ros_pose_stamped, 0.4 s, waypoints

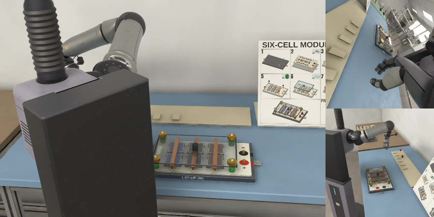R 389 -260 106, -3 0 -100, -98 -19 3, 20, tips 13 23 104, 19 56 105, 5 56 105, -9 34 55. Base. Camera -723 329 694, 69 -57 -45, -66 -75 -5
pose: {position: {x: 0.3894, y: -0.2604, z: 0.1062}, orientation: {x: 0.770, y: -0.637, z: -0.012, w: 0.011}}
gripper: {position: 0.0200}
thumb: {thumb_x: 0.0128, thumb_y: 0.0233, thumb_z: 0.1038}
index: {index_x: 0.0194, index_y: 0.0557, index_z: 0.1049}
middle: {middle_x: 0.0054, middle_y: 0.0561, middle_z: 0.1049}
ring: {ring_x: -0.0085, ring_y: 0.0336, ring_z: 0.0553}
base: {forward: 0.0000, left: 0.0000, turn_left: 0.000}

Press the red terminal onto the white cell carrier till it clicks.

pose: {position: {x: 0.5256, y: -0.2985, z: 0.1062}, orientation: {x: 0.950, y: -0.311, z: -0.005, w: 0.016}}
gripper: {position: 0.0228}
thumb: {thumb_x: 0.0128, thumb_y: 0.0213, thumb_z: 0.1038}
index: {index_x: 0.0194, index_y: 0.0567, index_z: 0.1049}
middle: {middle_x: 0.0054, middle_y: 0.0571, middle_z: 0.1049}
ring: {ring_x: -0.0085, ring_y: 0.0336, ring_z: 0.0554}
